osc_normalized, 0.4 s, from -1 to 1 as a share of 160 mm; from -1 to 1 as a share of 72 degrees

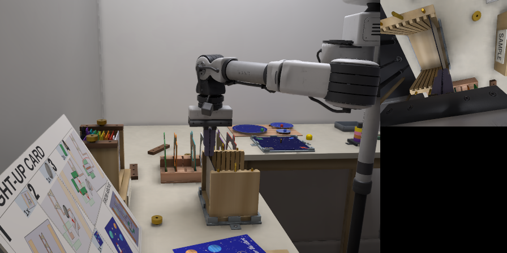R 592 144 148, 1 -1 -100, 96 28 0, 1. Base. Camera 455 1110 454, 19 -95 -24, -98 -19 1

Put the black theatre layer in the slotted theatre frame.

[0.000, 0.000, -0.003, 0.000, 0.000, 0.000, 0.67, 0.000, 0.000, 0.000]
